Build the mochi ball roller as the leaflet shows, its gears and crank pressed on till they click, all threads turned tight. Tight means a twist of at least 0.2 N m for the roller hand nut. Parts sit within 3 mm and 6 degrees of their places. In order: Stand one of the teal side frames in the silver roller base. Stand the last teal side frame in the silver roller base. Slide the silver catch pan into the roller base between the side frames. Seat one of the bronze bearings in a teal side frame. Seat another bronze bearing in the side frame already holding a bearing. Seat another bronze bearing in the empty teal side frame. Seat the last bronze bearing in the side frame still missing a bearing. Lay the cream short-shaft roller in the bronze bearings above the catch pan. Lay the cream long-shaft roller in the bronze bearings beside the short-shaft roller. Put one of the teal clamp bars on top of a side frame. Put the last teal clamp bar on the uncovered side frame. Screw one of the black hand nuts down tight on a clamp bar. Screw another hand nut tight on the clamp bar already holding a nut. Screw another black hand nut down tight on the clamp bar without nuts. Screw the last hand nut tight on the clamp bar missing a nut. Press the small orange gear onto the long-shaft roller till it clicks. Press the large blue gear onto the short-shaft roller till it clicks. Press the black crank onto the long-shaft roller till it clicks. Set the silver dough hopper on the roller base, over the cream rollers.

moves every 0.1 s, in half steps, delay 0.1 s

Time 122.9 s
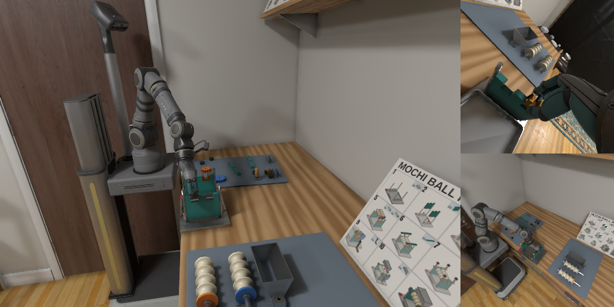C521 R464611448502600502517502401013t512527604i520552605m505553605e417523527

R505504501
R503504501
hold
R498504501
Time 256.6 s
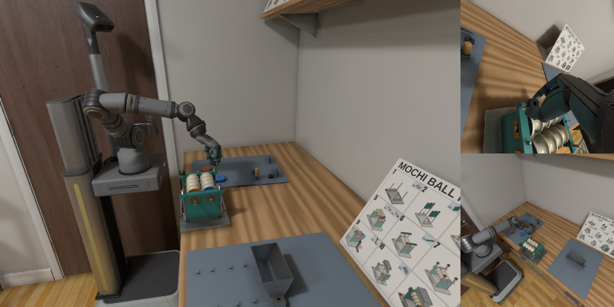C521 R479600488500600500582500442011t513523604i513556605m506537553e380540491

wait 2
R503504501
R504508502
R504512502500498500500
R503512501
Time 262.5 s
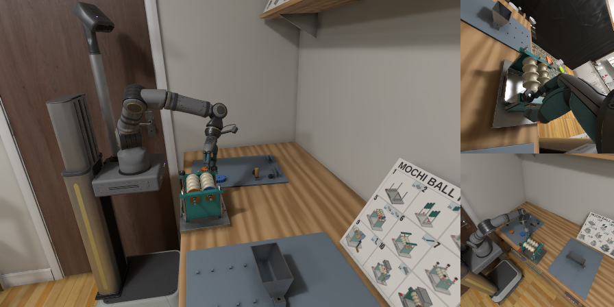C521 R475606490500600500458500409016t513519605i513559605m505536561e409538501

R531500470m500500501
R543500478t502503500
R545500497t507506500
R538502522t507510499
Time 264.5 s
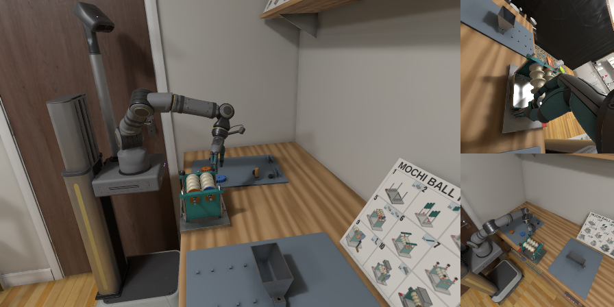C521 R483606490500600500458500409016t514521604i514563606m505536562e415541502

R455500505t499499500i499493499
R462498478i499489499e465486488
R483500459
R508500458i500499500
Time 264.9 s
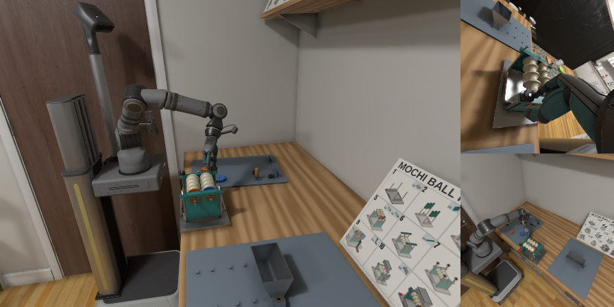C521 R475606490500600500458500409015t513519604i513558605m505536562e409538500

R532500472i500501500
R544500479i500502500
R546502496t507506500
R538502522t508509500
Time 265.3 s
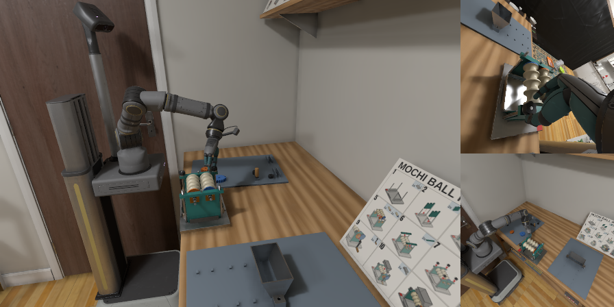C521 R480606485500600501458500409022t509513605i513559605m505536562e414542500

R517500541
R491500540t500501500
R469498527
R456500521
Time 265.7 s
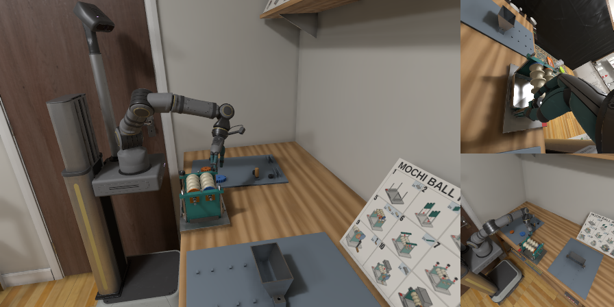C521 R483606490500600500458500409016t514521605i514563606m505536562e415541501

R456500507t499499500i499493500
R463500480i499490499
R484500461i500493499
R508500458i500499500
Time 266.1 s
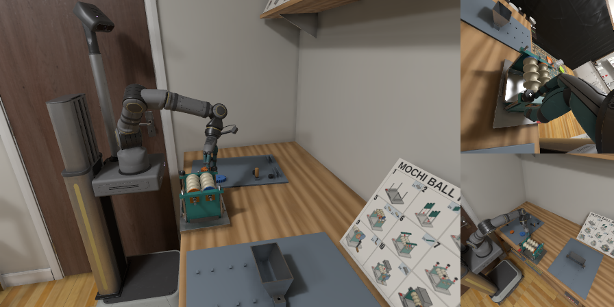C521 R475606490500600500458500409015t513520605i513558605m505536562e409538501

R531500470i500501500
R543500478
R545500497t507506500i500501500
R538500522t508509499e535524505
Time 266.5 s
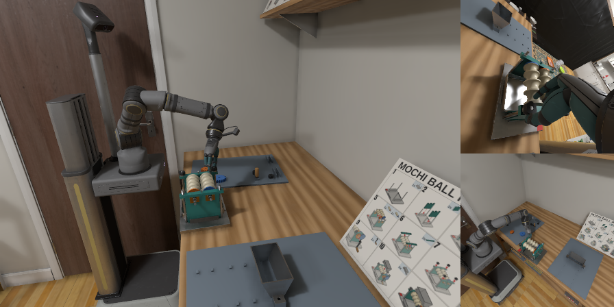C521 R480606485500600500458500409022t509512605i513559605m505536562e414542500

R517500541t504507499
R491500540t501502500
R470500529t499499500
R457500522
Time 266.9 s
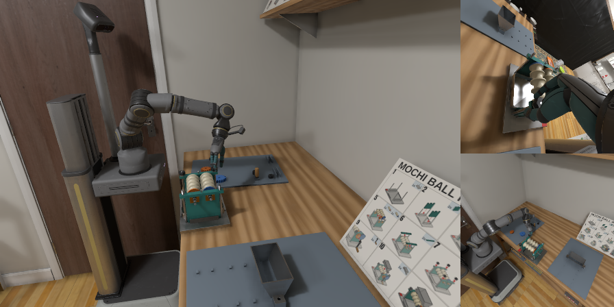C521 R483606490500600500458500409016t514521604i514563606m505536562e415542501

R455500505i499493499
R463500480i499490499
R483500459i499492499
R509500460i500499500
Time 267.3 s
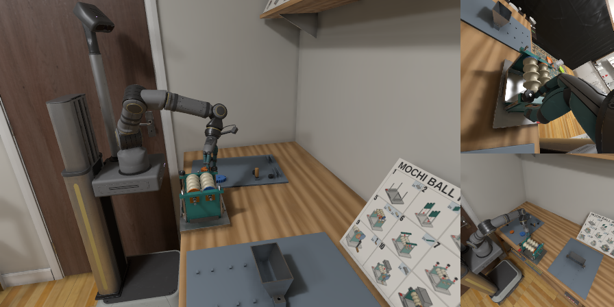C521 R475606490500600500458500409015t513520604i513559605m505536562e409538500

R531500470
R544500479t502503500i500503500
R545502497t506506500
R538502522t507510500i500501500
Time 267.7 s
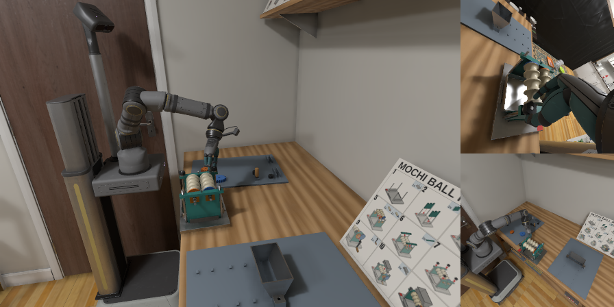C521 R480606485500600500458500409022t509513605i513559605m505536562e414542500

R516500539t504506500
R491500540t501501500
R480500525t499499500
R483500514i499498500
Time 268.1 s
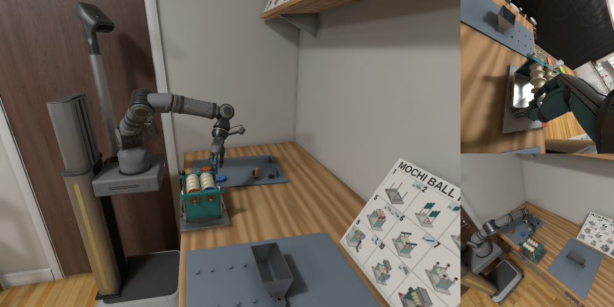C521 R483606490500600500458500409016t514521604i514563606m505536562e416542501

Ri499493499
Ri499490499
Ri499488499
Ri500486498
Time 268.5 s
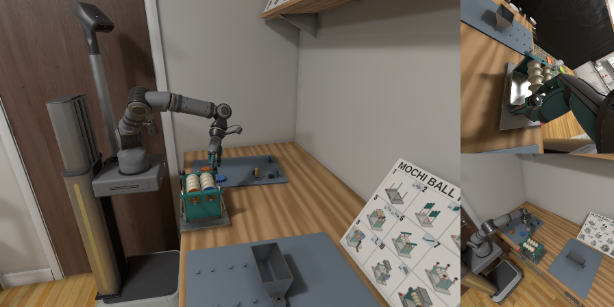C521 R481606491500600500458500409019t513520604i513567606m505536562e415541501

Ri500485498
R490500510i501484498
R474500515i501482497e481490495
R466500501i502481497
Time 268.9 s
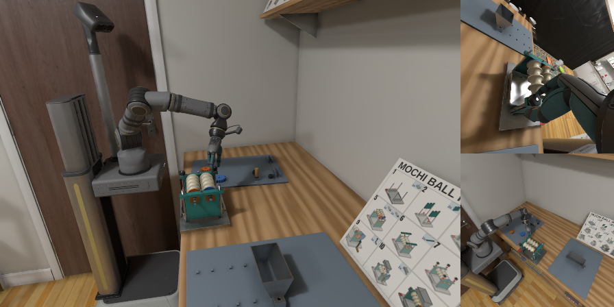C521 R480606491500600500458500409019t513520604i512566606m505536562e413540501

R468500477i502482497
R489500460
R512500461i500498499
R534500471i499509502
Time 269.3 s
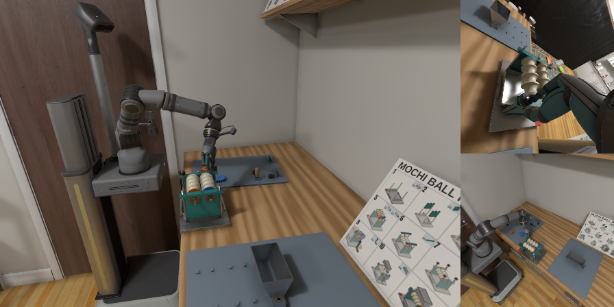C521 R475606488500600500458500409010t512519605i514547603m505536562e410539500

R544500479i499511502
R544500500t507506500i499509502
R537502525t508510500
R514500540t504505499
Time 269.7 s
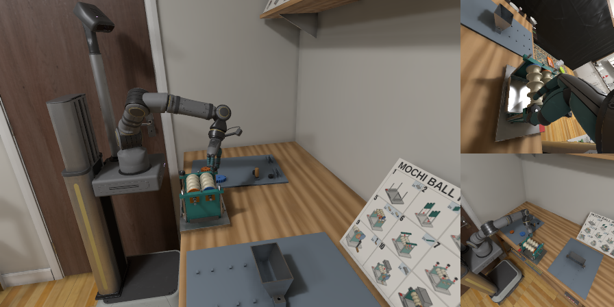C521 R482606486500600500458500409017t512518605i513558605m505536562e416543500

R488500539t500501500
R468498528
R455500522t498499500
R455500505t499499500i499493499
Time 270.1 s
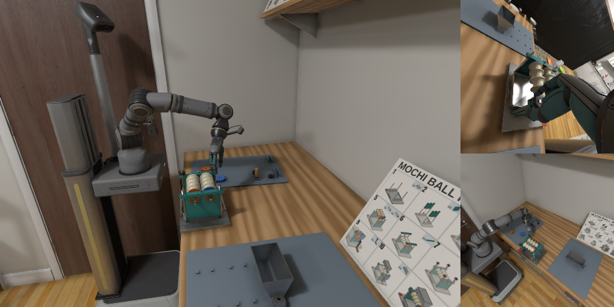C521 R481606491500600500458500409019t513520605i513567606m505536562e413540501

R464500477i500490498
R488500459
R513500458i500499500
R534500471i500501501
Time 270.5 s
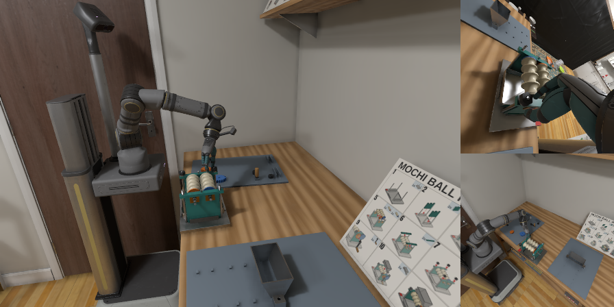C521 R475606488500600500458500409015t512519605i513557604m505536562e410539500

R544502479i500503501
R544502500t508506500
R537502525t508509500e535522505
R514500540t504506500
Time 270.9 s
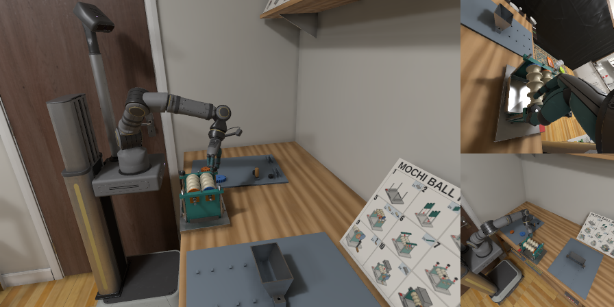C521 R482607486500600501458500409018t512517605i513560605m505536562e416543500

R488500539t500501500
R468498528
R456500521t498499500i499497500
R455500503i499492499
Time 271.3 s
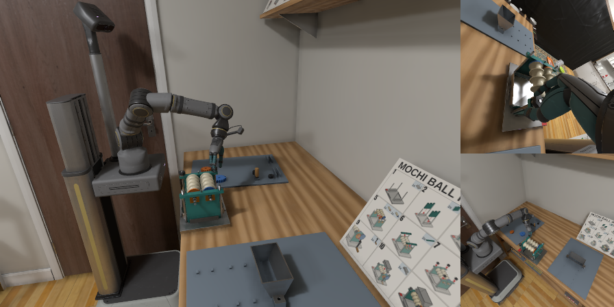C521 R481607491500600500458500409019t514520605i514567606m505536562e414541501

R464500477i499490499
R488500459i500494499
R512500461i500499500
R534500471i500502500
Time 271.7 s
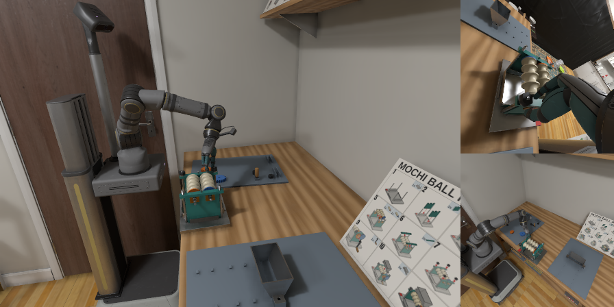C521 R475607488500600500458500409014t512519605i513555605m505536562e410539500

R543500478i500505501
R545500497t508506500
R537502525t509509499i500501500
R515500542t504506499
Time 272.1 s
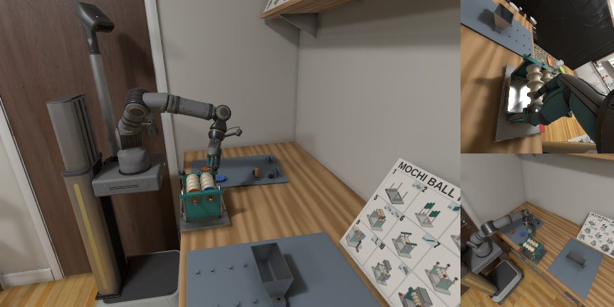C521 R482607485500600501458500409018t512518605i513560606m505536562e416543500

R489500541t500501500
R468500528t498499500e477484500
R455500522e467480496
R454500504i499493499
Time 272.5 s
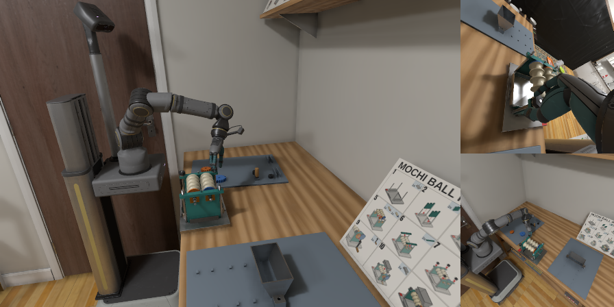C521 R481607491500600500458500409019t513520604i514567606m505536562e414541501

R464500477i499490499
R488500459
R514500460i499499500
R534500471
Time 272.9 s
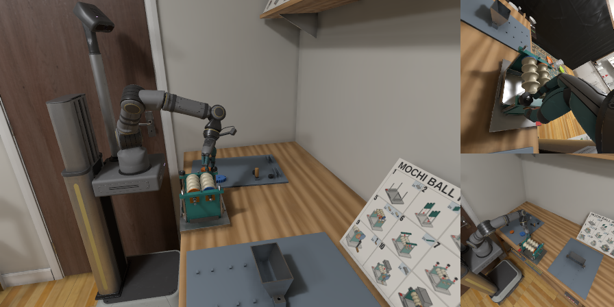C521 R475607488500600500458500409014t512519604i513555604m505536562e410540499

R543502478i500504501
R543502498t507506500
R537500525t509509500i500501500
R515500542t505507500
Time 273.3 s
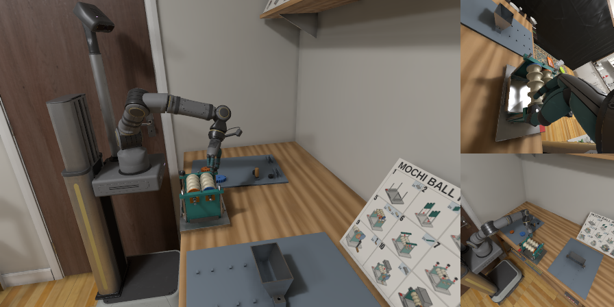C521 R482607485500600500458500409018t512517604i513559605m505536562e416543500

R489498541t500501500
R468498528
R455500522
R452500505i498494499
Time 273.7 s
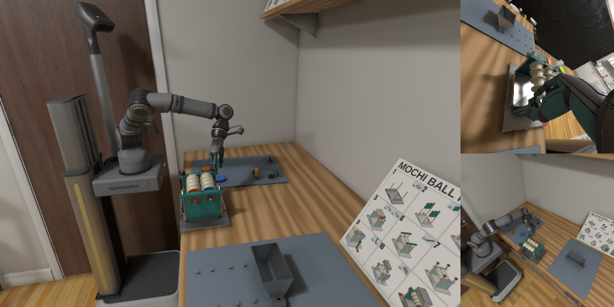C521 R481607491501600500458500409018t514520604i515566606m505536562e414541501

R461498476i498490499e465488488
R487500457i499493499
R513500458i500498500
R532500472i500502500
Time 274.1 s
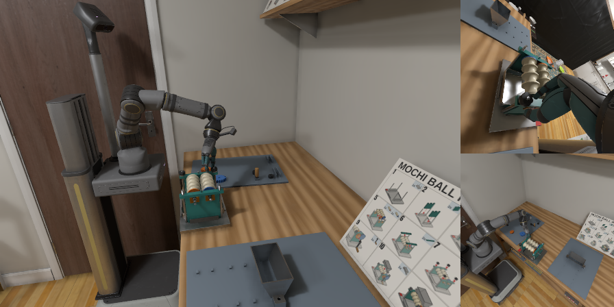C521 R475607488500600500458500409015t512518605i513555604m505536562e410540499

R544502479i500505501
R545502497t507506500
R539500524t509509500
R515500542
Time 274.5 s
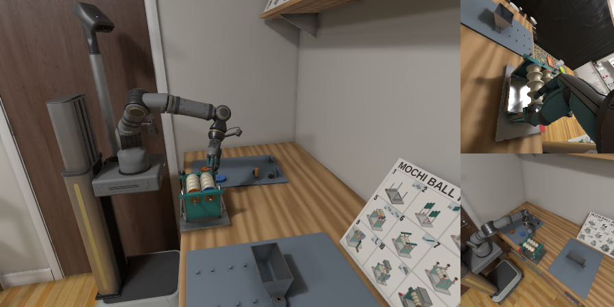C521 R482607485500600500458500409018t512517605i513559605m505536562e416544500

R489498541t500501500
R474498515
R472500491i499497500
R476500486i498496500
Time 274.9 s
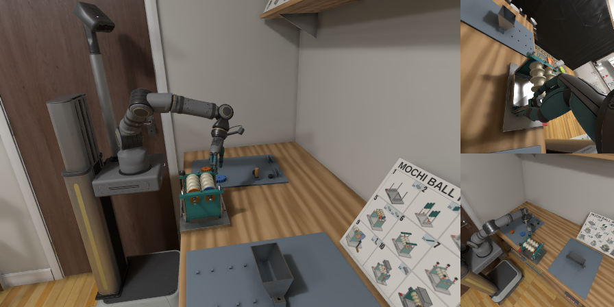C521 R482607490500600500458500409017t514520605i515563606m505536562e414542500

Ri498495499
hold
Ri500499500
hold
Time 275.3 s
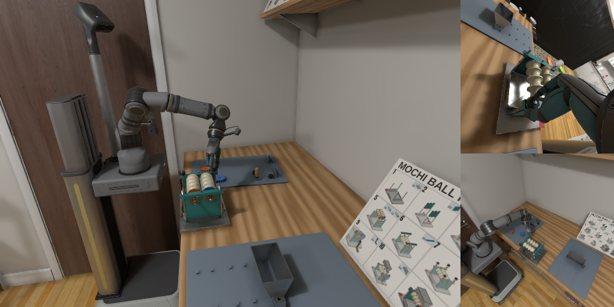C521 R479607489500600500458500409015t513520605i512559605m505536562e413541500

Rt499499500i500501500
R500500500500484500500
R499500498500462500500
R499498498500438500500e451478491
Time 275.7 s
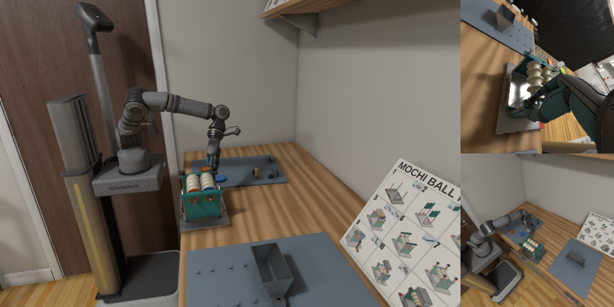C521 R479607489500600500466500406016t513519605i513560605m505536562e411540500

R499498498500418500500
R500498500500406500500
R500500500500402500500e417482483
R500500500500408500500
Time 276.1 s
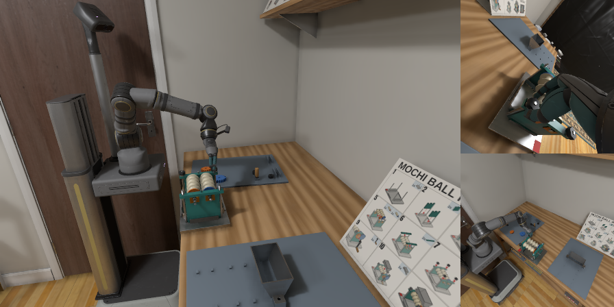C521 R479607488499600500521500402016t512519605i513560605m505536562e398535498

R499500498499418498500
R500498500499438498500
R500498500500456500500
R502500499500476500500
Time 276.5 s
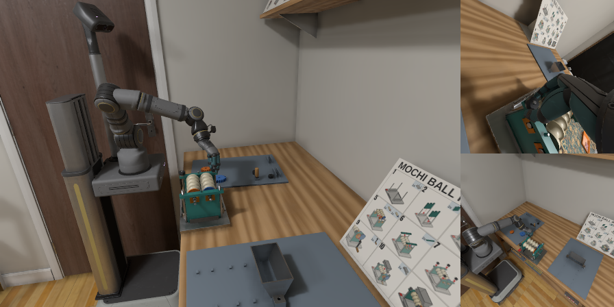C521 R479607488500600500560500420016t512519605i513560605m505536562e388536495

R502500499
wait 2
Rt500502500i500499500
Rt500506500i500495500
hold
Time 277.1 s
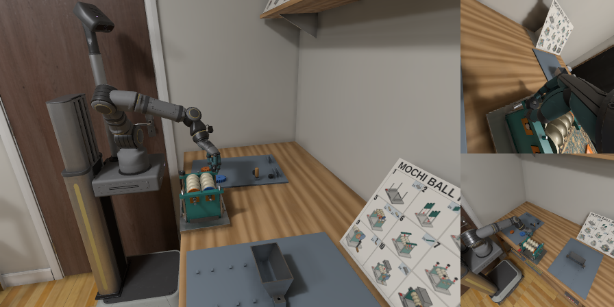C521 R479607488500600500563500423015t512520605i513559605m505536562e387537494

Rt500501500i500495500
Rt501507498i501493498
Rt502523492i503479492m500500498
Rt504536483i506467483m500500497
Rt505539479i507464479
Rm500500497
Ri507464479
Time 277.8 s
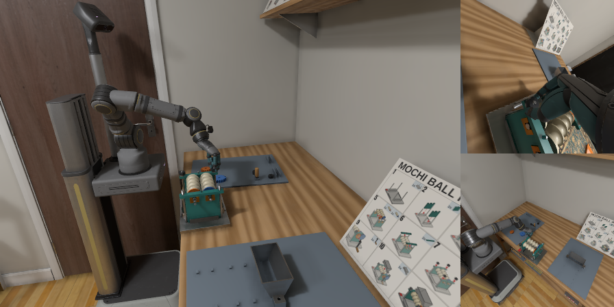C521 R479607488500600500563500422009t513524604i513555605m505536558e387537494

Rm500500497
R502500499500502500500
R502500499500520500500
R502500499501542502500m500500498e535494512
R503500501501556502500
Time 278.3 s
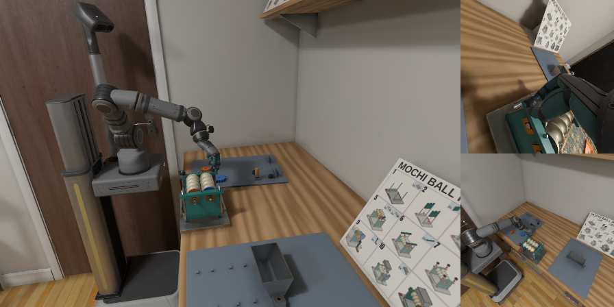C521 R479607488500600500554500416009t511524604i513555605m505536556e389536495

R502500499500558500500
R502500499500552500500t509538480m500501498
R499500498500548500500
R499500498500540500500t514538479
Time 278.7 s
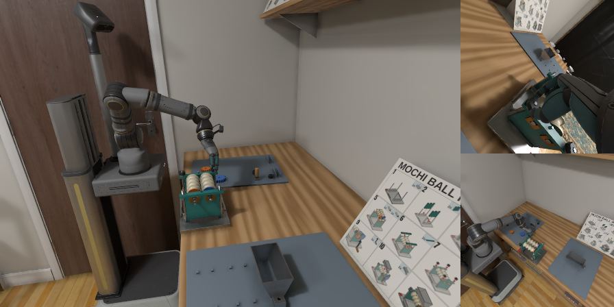C521 R480607488500600500523500403008t505525603i515554605m505537553e398535498

R497500499500534500500
hold
R497500499501510502500t517538480
hold
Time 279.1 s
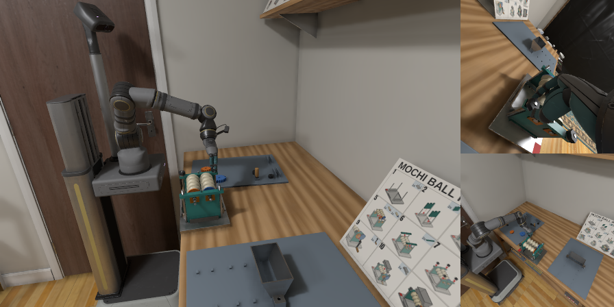C521 R480607488500600500508500400008t504525603i515553605m505537553e401536499

Rt518538479
hold
R498500501500502500500
R498500501500512500500t518539478i506466480
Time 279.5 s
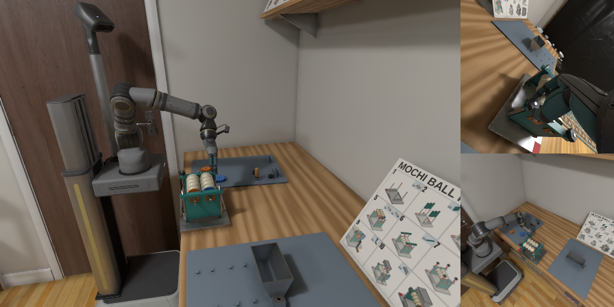C521 R479607488500600500508500400008t506524604i515553605m505537553e401536499

R498500501501524502500
R498500501501528502500
R498500501501524502500
R498500501500516500500t518539478i507466481
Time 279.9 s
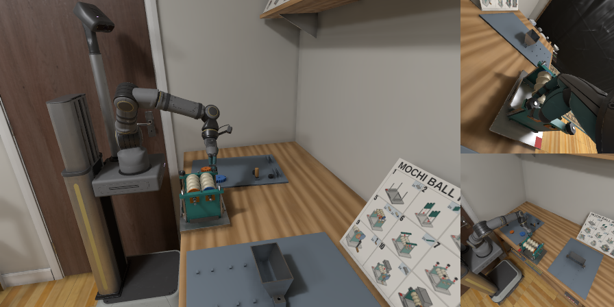C521 R479607488500600500494500400009t507524604i514554605m505537553e405537500

hold
hold
hold
Rt510522492i503481493
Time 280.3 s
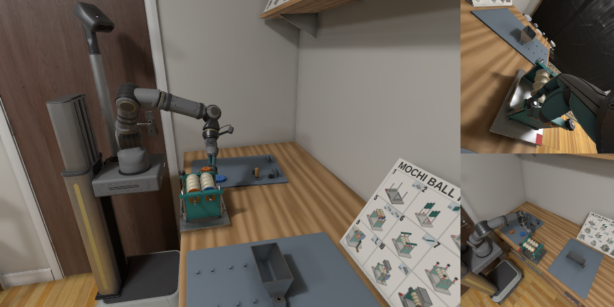C521 R479607488500600500491500400009t509524604i513554605m505537553e405537500

Rt499500500i500499500
Rt499499500i499501500
Rt500498500i499501500
Rt501498500i500501500
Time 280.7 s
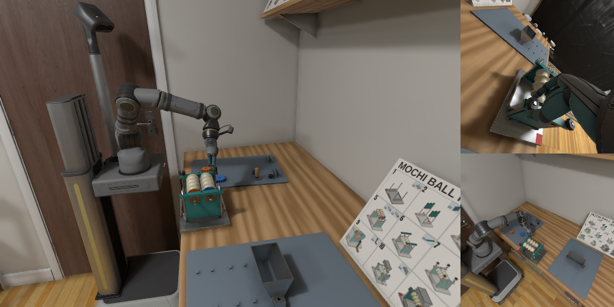C521 R479607488500600500490500400013t508521604i514557606m505537553e406537500

Rt501498500i500502500
Rt502495500i499505500m500499504
Rt503497500i499505499m500500505
Rt503499500i499502499m500500505
Ri499499500m500500505
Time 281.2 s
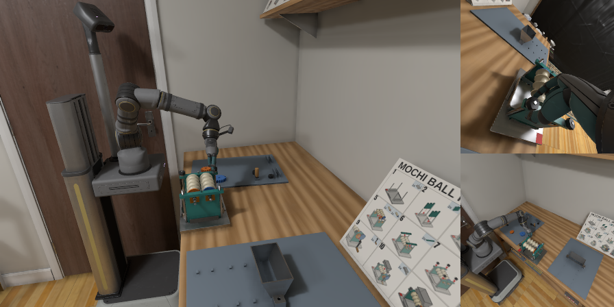C521 R479607488500600500490500401019t510517604i513561605m505537557e406537500

Rt502501500m500500505
Rt501501500
Ri500499500
hold
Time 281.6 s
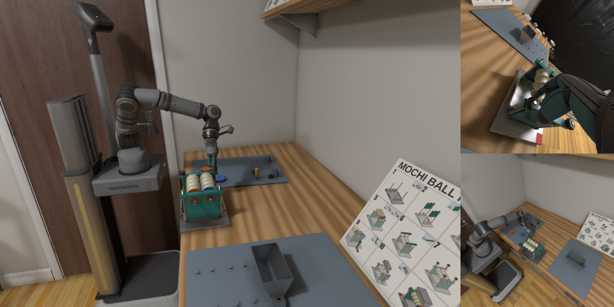C521 R479607488500600500490500401017t512519604i513560605m505537562e406537500

hold
R502482499t500497500i500503500
R505464501500498500500
R526450508500486500500
R549450520499470503500
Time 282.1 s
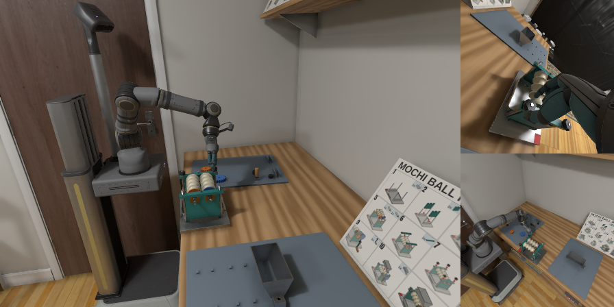C521 R480602489500600500492500400021t512516604i513563605m505537562e405536501

R575460533499456503500e531514501
R588478544497448502500e544524500
R595496553498446501500
R598510559497446499500
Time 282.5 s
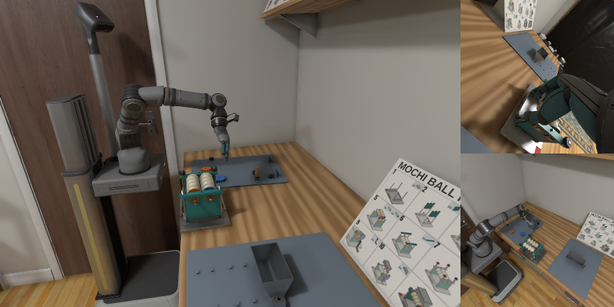C521 R495597496498600499522499402022t512516604i513563605m505537562e412539501

R599520563497446499500
R595528565497446499500
R594536566499448498500
R594542566501448497500
